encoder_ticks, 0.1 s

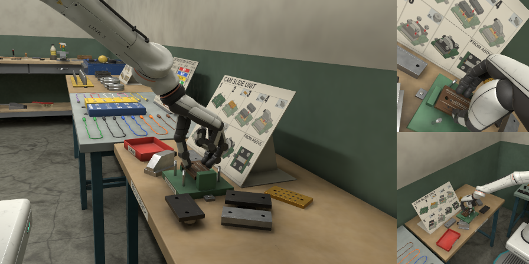R joints -20 6 118 -36 26 37, 604 174 71, -1 0 -100, 100 1 -1, 35, tips 19 39 176, 33 93 177, 9 98 178, -14 60 80, -31 59 72. Torso joints 457. Base. Camera 316 -655 389, 32 91 -26, 95 -32 4
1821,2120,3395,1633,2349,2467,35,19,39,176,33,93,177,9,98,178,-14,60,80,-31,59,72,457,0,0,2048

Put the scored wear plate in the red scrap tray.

1821,2116,3391,1640,2358,2455,20,25,74,164,31,79,173,8,80,171,-14,59,80,-30,59,72,458,0,0,2048
